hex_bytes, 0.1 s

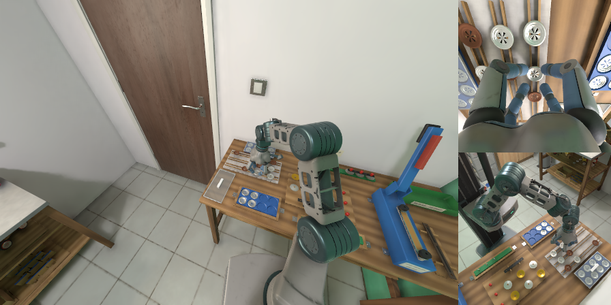R 161 671 555, 0 100 0, -92 0 -40, 40, tips 0 -29 158, 30 0 158, 0 29 157, -29 0 158. Base. Camera 716, 0 70 72, 100 0 0

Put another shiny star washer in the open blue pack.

805803829800800800E548008008008008008008007F48017F4800801800800800
